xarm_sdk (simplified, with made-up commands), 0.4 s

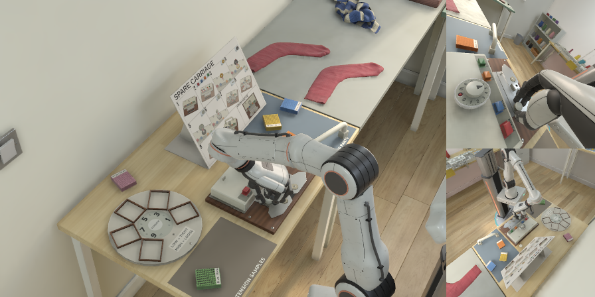R 344 -330 43, 0 -1 -100, -96 -27 1, 17, tips 15 49 175, 36 86 178, 10 89 178, -15 61 80, -31 59 72. Base. Camera 277 847 1391, 12 -71 -70, -98 -19 1
arm.set_servo_cartesian([344.3, -330.4, 43.3, 179.6, -0.6, -74.1])
arm.set_gripper_position(106)
arm.move_thumb(14.6, 49.5, 175.2)
arm.move_index(35.8, 86.1, 177.6)
arm.move_middle(9.7, 89.3, 178.2)
arm.move_ring(-14.7, 60.6, 79.6)
arm.move_little(-31.2, 59.2, 72.3)
base.move(0.0, 0.0, 0.0)

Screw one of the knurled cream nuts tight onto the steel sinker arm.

arm.set_servo_cartesian([343.8, -329.9, 48.5, 179.9, -0.7, -73.9])
arm.set_gripper_position(153)
arm.move_thumb(15.9, 45.1, 175.2)
arm.move_index(34.9, 89.7, 177.7)
arm.move_middle(9.9, 92.1, 178.2)
arm.move_ring(-14.3, 60.6, 79.0)
arm.move_little(-30.2, 58.9, 73.0)
base.move(-0.1, -0.2, 0.0)
